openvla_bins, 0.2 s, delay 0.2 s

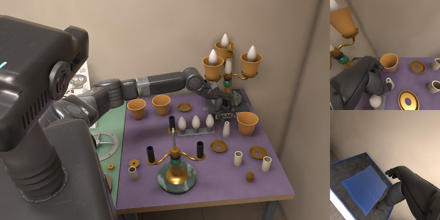R 331 280 91, 8 78 63, 93 -29 24, 96, tips 15 -12 123, 21 106 124, 4 106 125, -13 107 122, -28 104 102. L 247 27 1076, 27 91 32, -85 38 -37, 20, tips 15 -22 124, 15 -71 125, 6 -43 74, -10 -40 66, -21 -39 59. Base. Camera 811, -8 -78 -62

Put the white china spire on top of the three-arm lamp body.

128 128 128 128 128 128 255 128 128 128 128 128 128 128 128 128 128 128 128 128 128 128 129 139 137 128 128 128 61 128 128 128 128 128 128 128 128 128 128 128 128 128 128 128 128 128 128
